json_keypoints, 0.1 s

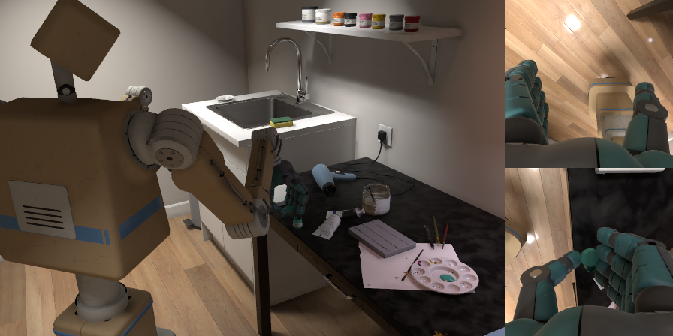R 602 -321 815, 19 -19 -96, 68 -68 27, 24, tips 0 -26 179, 43 24 183, 14 24 183, -14 24 183, -43 24 183. L 654 242 907, 0 0 -100, 0 -100 0, 156, tips 0 97 180, 43 -93 183, 14 -93 183, -14 -93 183, -43 -93 183. Camera -755 -709 1525, 87 33 -37, 33 -94 -5
{"right": {"points": [578.5, -297.3, 930.5, 586.8, -305.7, 809.1, 616.5, -335.5, 821.0], "thumb": [0.0, -25.9, 179.5], "index": [42.7, 23.5, 183.4], "middle": [14.2, 23.6, 183.5], "ring": [-14.2, 23.5, 183.4], "little": [-42.7, 23.5, 183.4]}, "left": {"points": [654.4, 242.0, 1027.0, 654.0, 154.0, 906.9, 654.0, 330.4, 907.1], "thumb": [0.0, 96.6, 180.2], "index": [42.7, -93.4, 183.4], "middle": [14.2, -93.4, 183.4], "ring": [-14.2, -93.4, 183.4], "little": [-42.7, -93.4, 183.4]}}

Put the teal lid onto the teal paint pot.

{"right": {"points": [566.3, -321.5, 927.7, 579.2, -335.1, 808.3, 598.8, -354.6, 816.1], "thumb": [0.0, -16.9, 176.7], "index": [42.7, 19.3, 182.4], "middle": [14.2, 19.3, 182.5], "ring": [-14.2, 19.3, 182.4], "little": [-42.7, 19.3, 182.4]}, "left": {"points": [654.1, 241.5, 1027.3, 654.0, 153.5, 907.1, 653.9, 329.9, 907.4]}}
